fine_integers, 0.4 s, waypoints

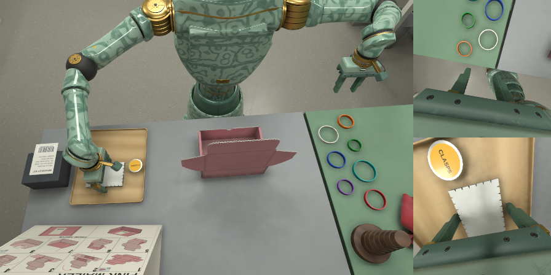R 566 -461 17, 0 1 -100, 100 -3 0, 105. L 358 399 183, 13 1 -99, -1 -100 -1, 51. Base. Camera 883 -135 911, -44 4 -89, 7 100 2
56597,-46090,1734,-22520,-21824,-155,10471,35813,39857,18296,-31285,226,-1968,5069,0,0,0

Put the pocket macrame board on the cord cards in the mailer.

56581,-46078,1764,-22411,-22018,-170,7071,35744,39848,18285,-31337,255,-1984,5069,-2,13,10
